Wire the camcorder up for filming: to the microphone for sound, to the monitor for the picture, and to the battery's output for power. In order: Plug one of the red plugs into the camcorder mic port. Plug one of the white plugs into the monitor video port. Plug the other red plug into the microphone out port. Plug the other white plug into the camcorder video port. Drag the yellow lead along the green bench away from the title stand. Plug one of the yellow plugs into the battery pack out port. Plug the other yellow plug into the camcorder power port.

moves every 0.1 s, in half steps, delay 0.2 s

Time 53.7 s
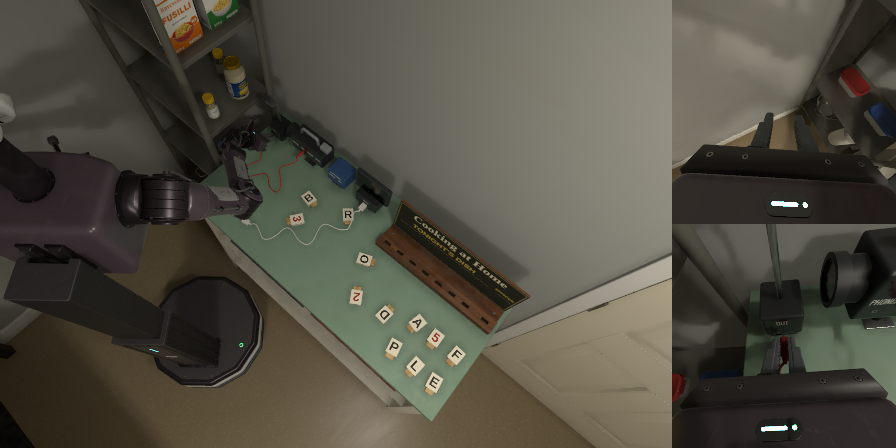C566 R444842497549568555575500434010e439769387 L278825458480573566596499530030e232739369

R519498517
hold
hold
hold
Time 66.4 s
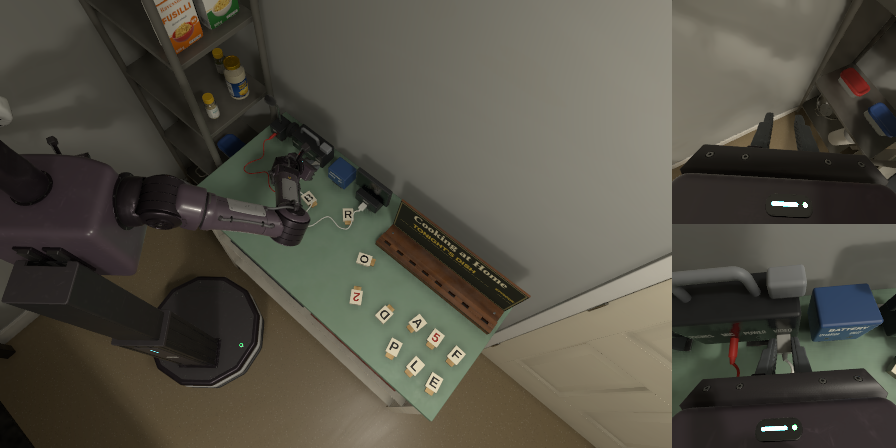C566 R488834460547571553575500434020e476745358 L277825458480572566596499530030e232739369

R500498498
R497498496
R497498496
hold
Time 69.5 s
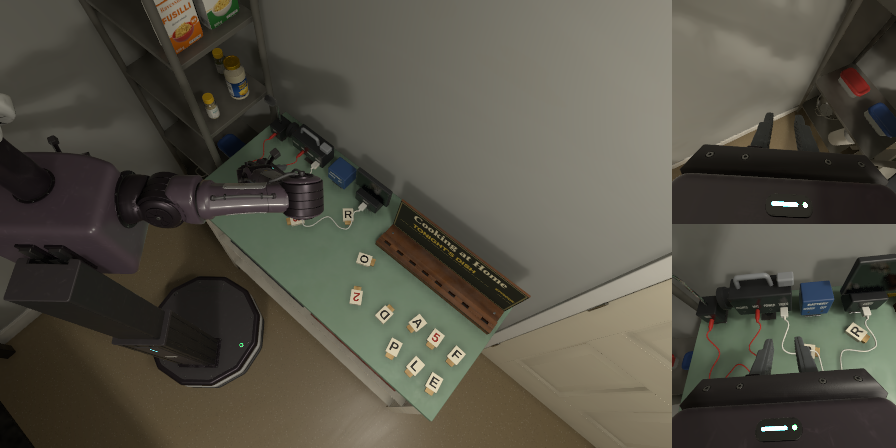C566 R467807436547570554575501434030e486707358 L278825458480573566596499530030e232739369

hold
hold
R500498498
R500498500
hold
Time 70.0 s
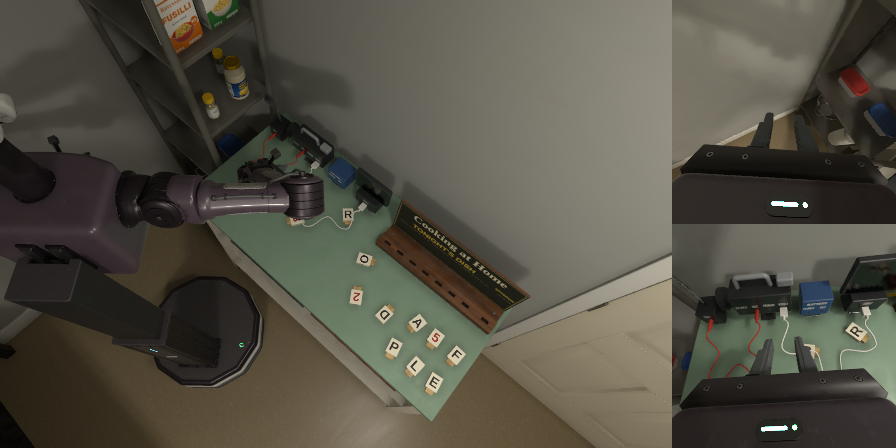C566 R468807436547570554575501434030e486707358 L278825458480573566596500530030e232739369

hold
hold
B499499500
B497497500
B494494500
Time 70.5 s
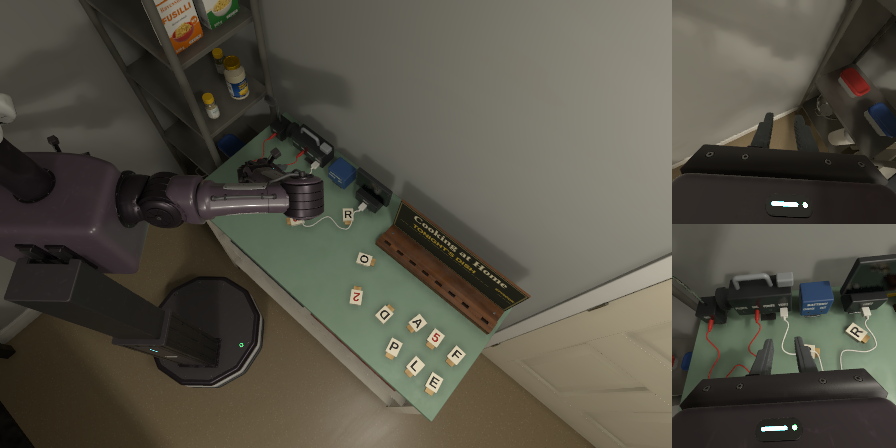C566 R468807437547570554575501434030e486707357 L278825458480573566596500530030e232739369

B491490500
B487486500
B484482500
B481479500
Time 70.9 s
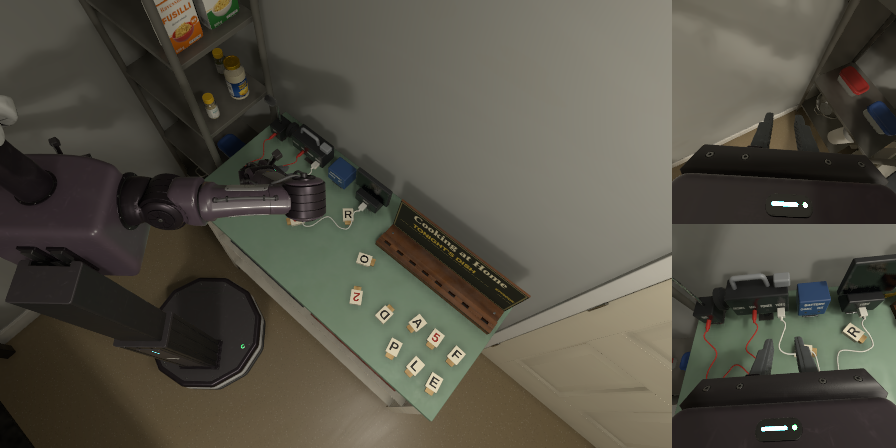C566 R469807435547570554575500434030e489707355 L279825457480573566596499530030e234739366

B478476499
B475473499
B473470500
B470468500
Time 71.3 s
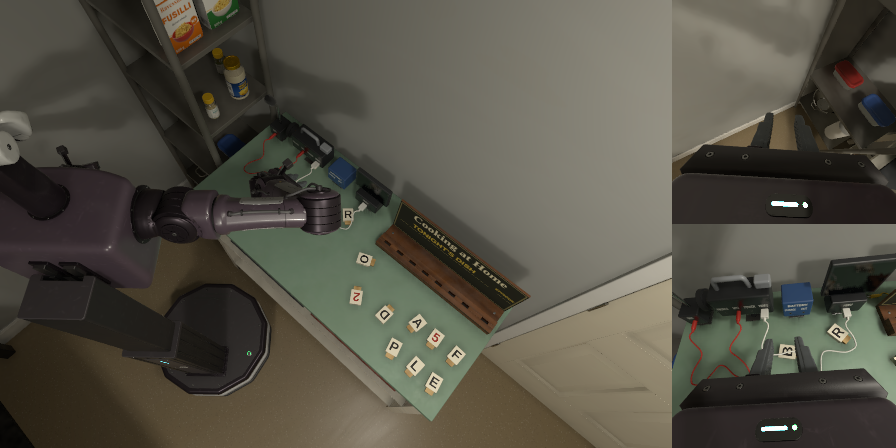C566 R479807426547570554575500434030e498707347 L289825448480573566596499529030e243739358

B468465500
B465462499
B463459499
B461457499
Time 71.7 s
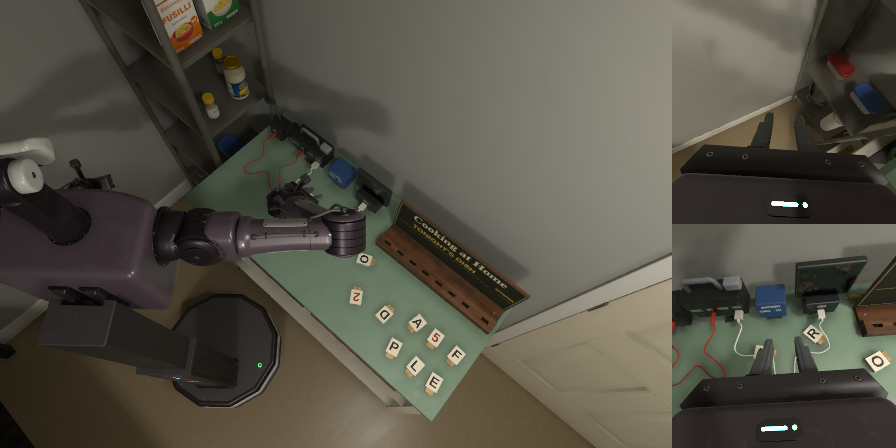C566 R493807413547570554575500434030e512707333 L303825435480573566596499529030e257739345

B459455500
B457453500
B455451500
B454450499
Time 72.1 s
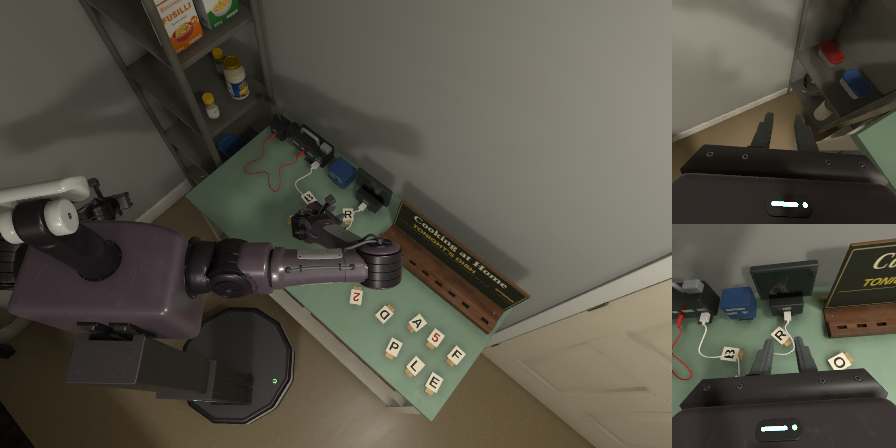C566 R512807395547570554575500434030e530707316 L322825417480573566596499529030e276739328

B453449499
B452448499
B451447500
B450446500
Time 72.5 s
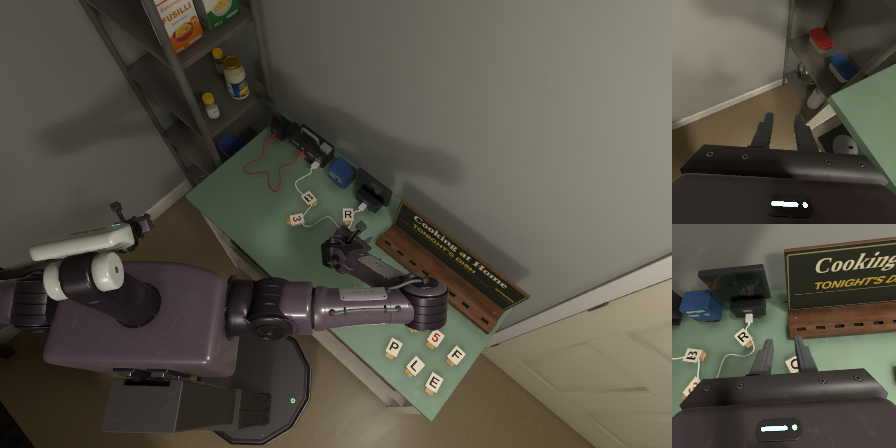C566 R534807374547570554575500434030e552707295 L344825397480573566596499529030e297739307

B450445499
B450445499
B450445499
B450446500
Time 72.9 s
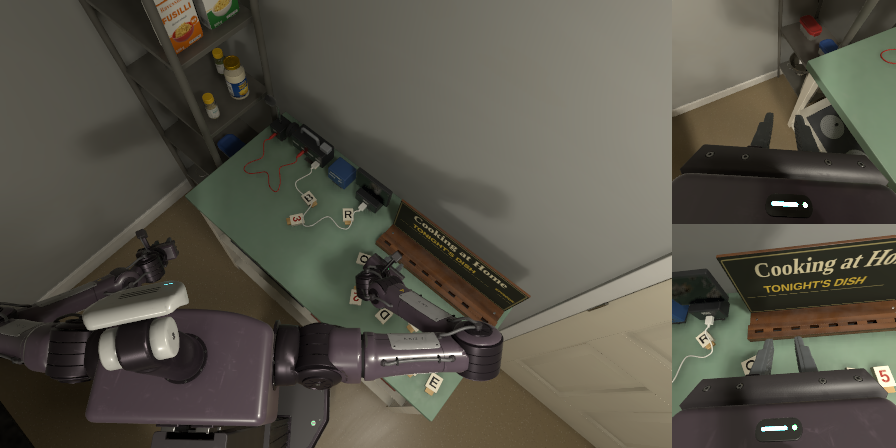C566 R557807351547570554575500434030e575707272 L367825374480573566596499529030e321739285

B450446500
B451447499
B452448499
B453449499
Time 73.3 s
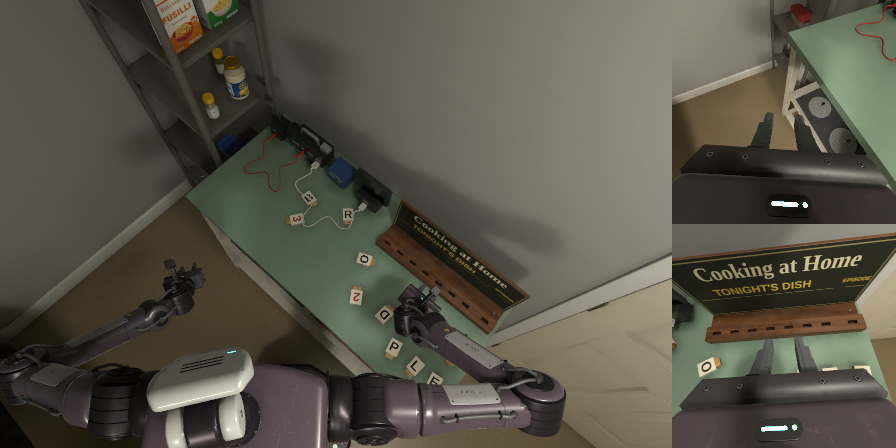C566 R581807329547570554575501434030e599707249 L391825352480573566596500529030e344739263

B455450500
B456452500
B458454500
B459456499
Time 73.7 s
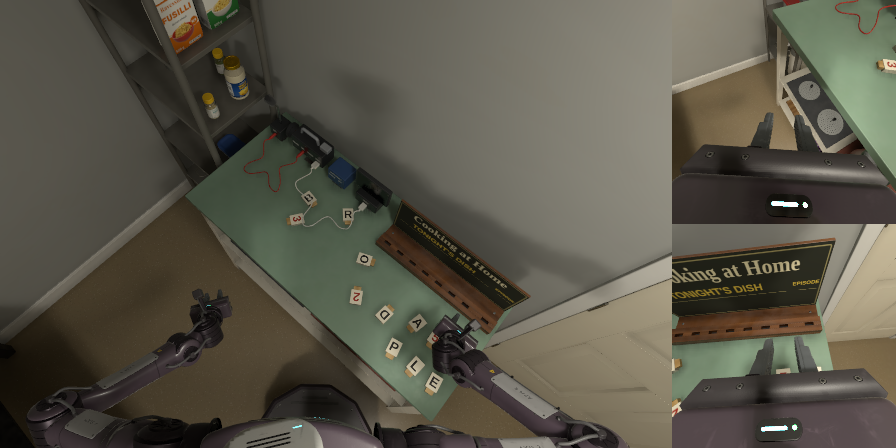C566 R603807307547570553575501433030e621707227 L414825330481572566596500529030e367739242

B461458499
B463460499
B466462500
B468465500
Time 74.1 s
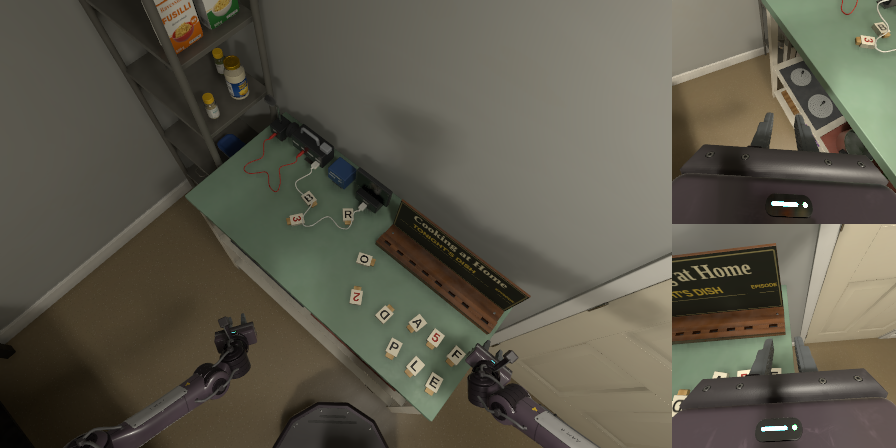C566 R621807290547570553574501433030e640707208 L431825314481572566596500528030e386739223

B471468500
B474471499
B476474499
B478477500
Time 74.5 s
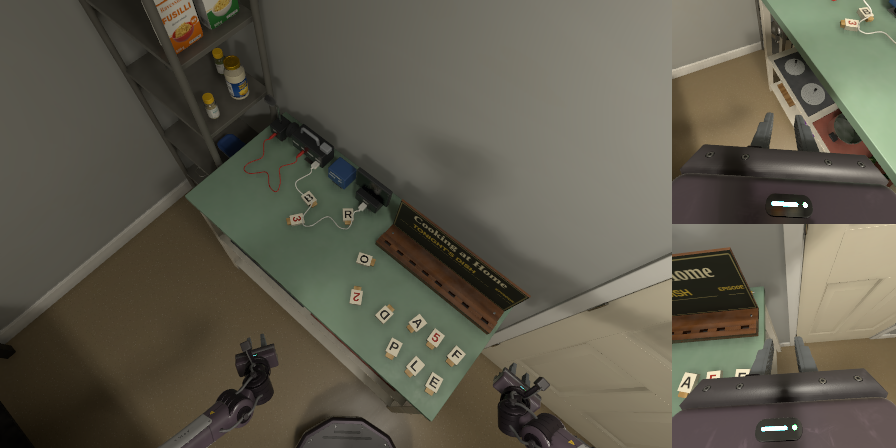C566 R637807275547570553574501433030e655707194 L447825299481572566596500528030e401739209

B482481500
B485484500
B488487500
B492490500
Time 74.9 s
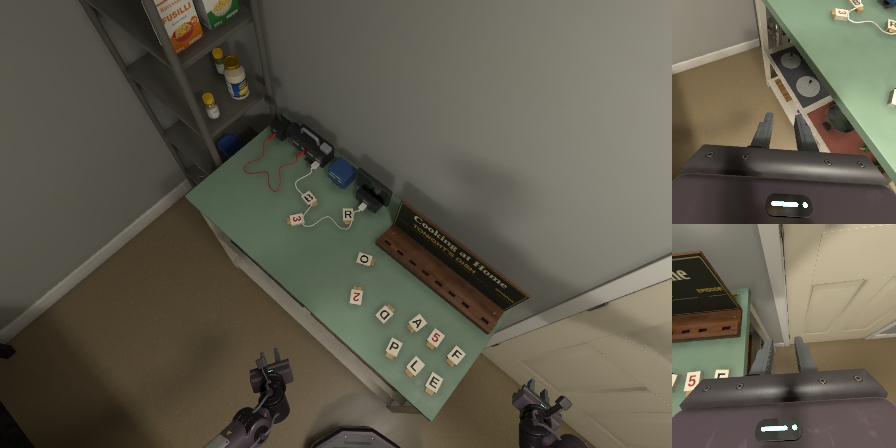C566 R648807263547570553574501433030e666707184 L459825287481572566596500528030e411739199

B495494500
hold
B500495500
B501486500
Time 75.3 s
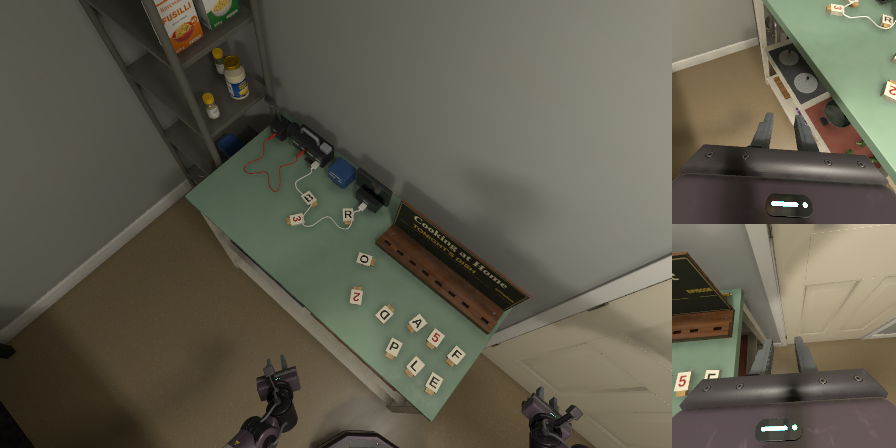C566 R653807259547570553574501433030e670707179 L463825283481572566596500528030e416739195

B501475500
B502465500
B502456500
B502449500
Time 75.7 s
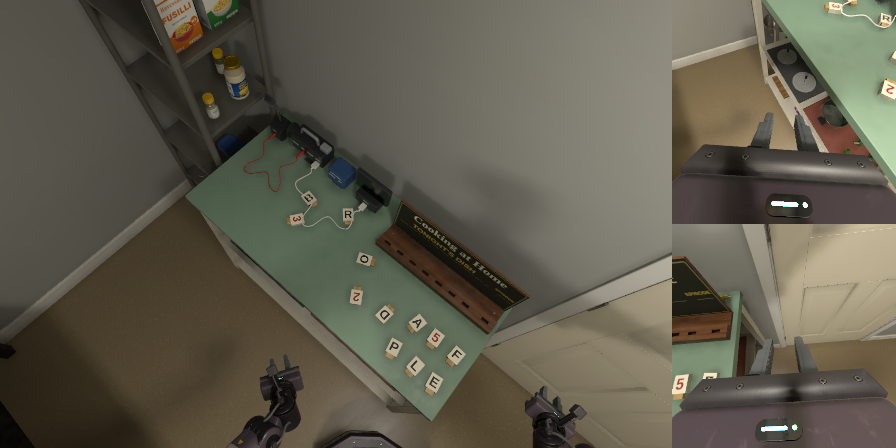C566 R656806259548570553574500433030e675707180 L467826284481573566596499528030e421739195

B503445499
B503444499
B503445500
B503447500
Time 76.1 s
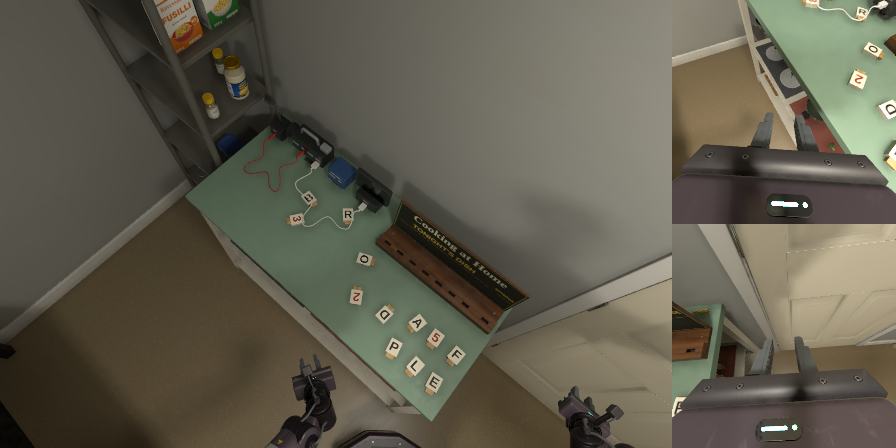C566 R680807259548570553574501433030e697707180 L490825284481572566596499528030e443739195

B503451500
B502457500
B502466500
B502476500
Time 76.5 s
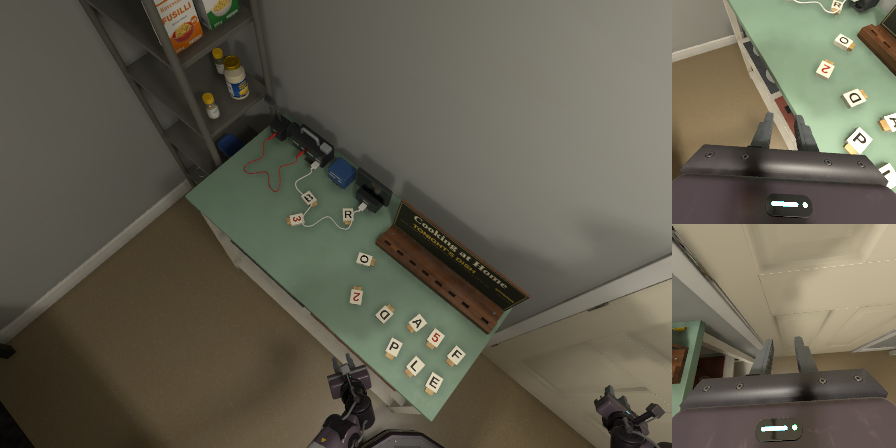C566 R704807260547570553574501433030e721707180 L514825285481572566596500528030e466739196

B501486500
hold
hold
hold
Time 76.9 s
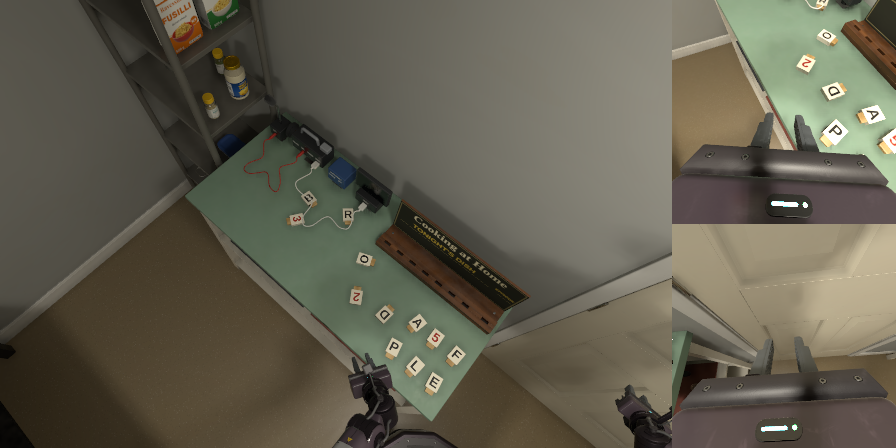C566 R716807260547570553574501433030e732707181 L526825285481572566596500528030e478739196

hold
hold
L504498497
R502506498 L500504498
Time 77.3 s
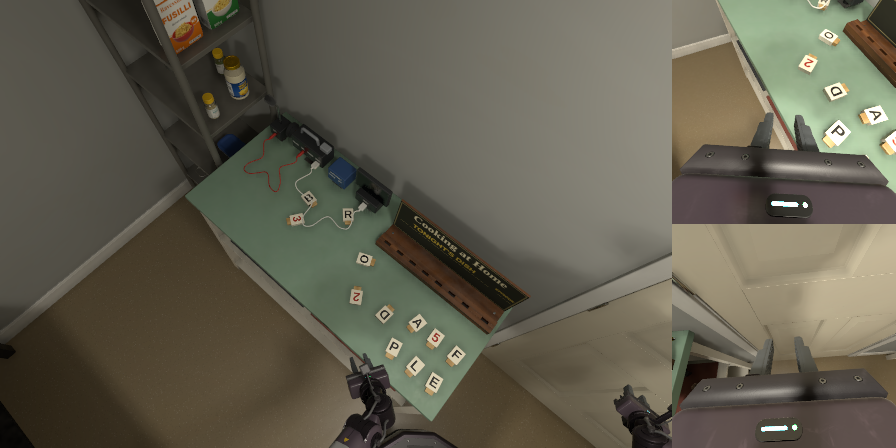C566 R714807260548570553574500433030e732707181 L524825285481573566596499528030e478739196

R498516498e500522498 L498516498e500518502
R495528497e500534500 L498530498e500536500
R495540497e500546500 L498542498e500546500
R500548498e499556496 L500550498e502550502
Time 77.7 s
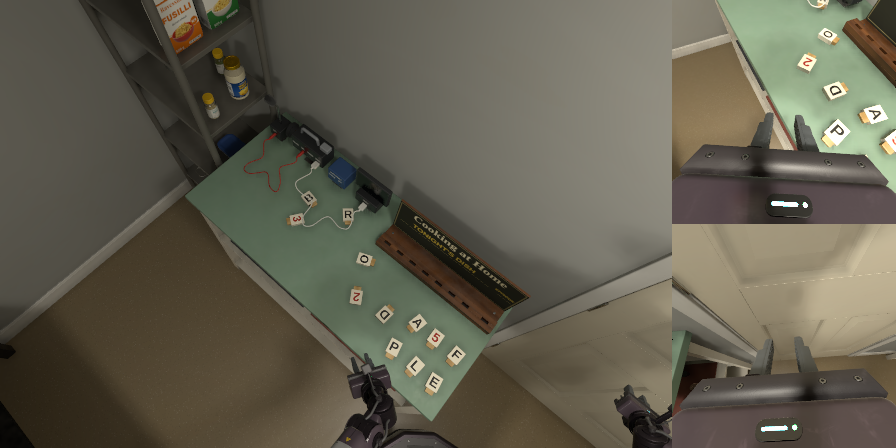C566 R715809260548570553574501433030e732709180 L525827285481573566596500528030e478740196

R502552498e499560494 L500552498e505550503
R500544500e500552498 L500544498e502546502
R500544498e500548500 L500542498e502544502
R499542496e500546500 L499542496e502544502
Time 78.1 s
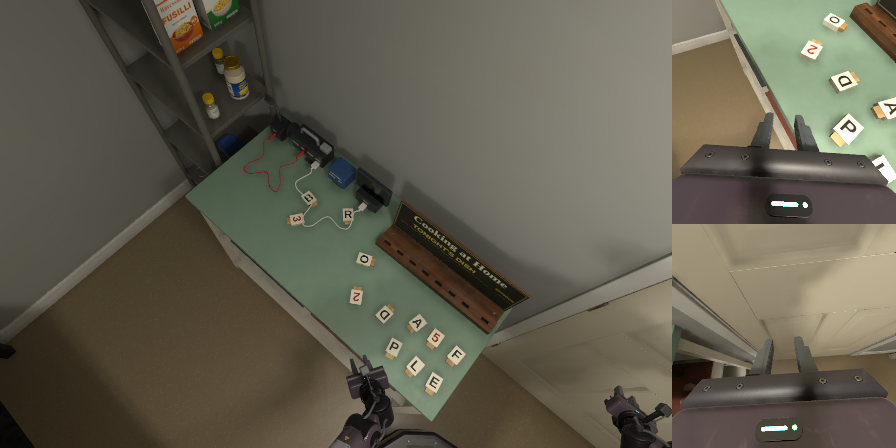C566 R715820260548570553574500433030e732720180 L525838285481573566596500528030e478751196

R497538496e500542498 L500538498e500542500
R498536500e500542498 L498538498e500542500
R500538498e500544498 L498540498e500542500
R499538496e500542498 L500538498e500542502
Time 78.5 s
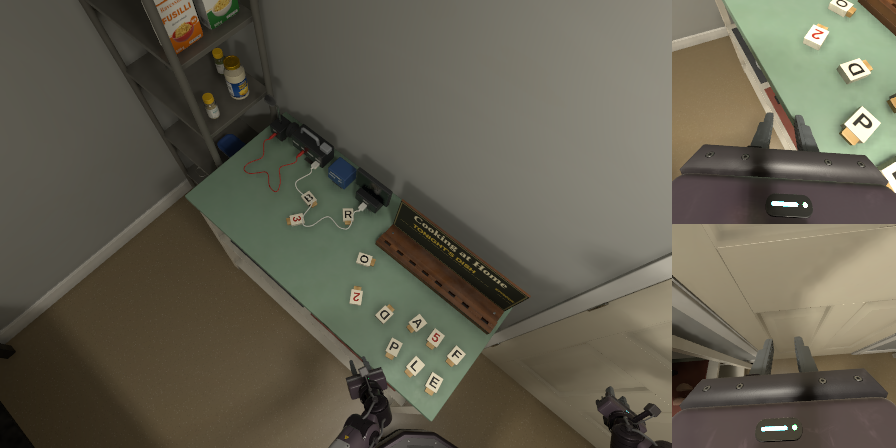C566 R715829260548570553574500433030e732729180 L525847285481573566596500528030e478760196

R500534498e500540500 L500536498e500540500
R500530500e501530504 L500544498e502544502
R499520504e501516504 L500546498e505536503
hold
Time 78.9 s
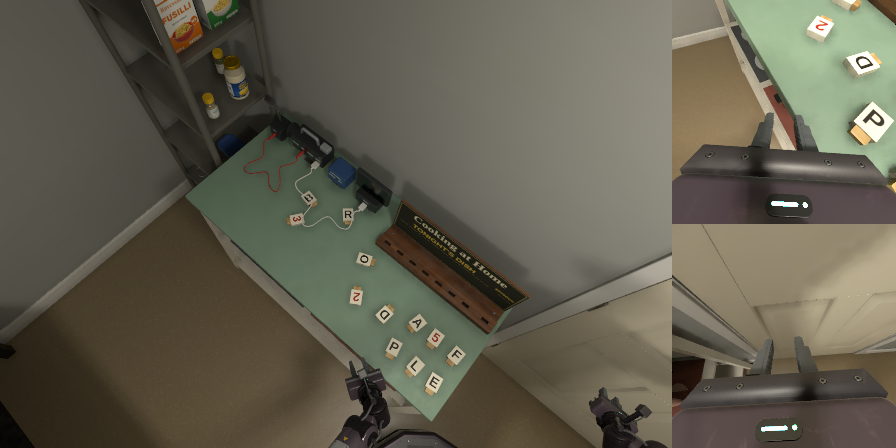C566 R715837259548570554574501433030e732738180 L525852285481571568596498529028e478767196

hold
R497500507
hold
hold
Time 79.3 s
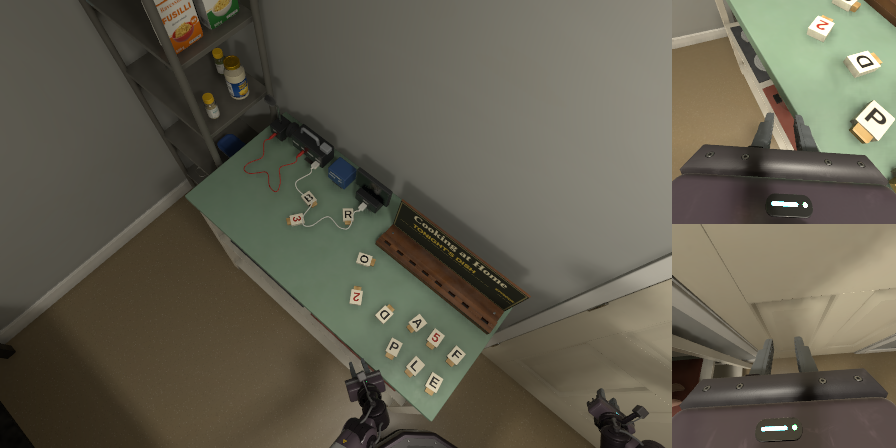C566 R715840259547570554574501433030e732740181 L525853284482570569596496529028e477769195

R490498552502492498497
R485496598504484497500
R484498614505482495500
R482496614505482495500
R473494610505482495500
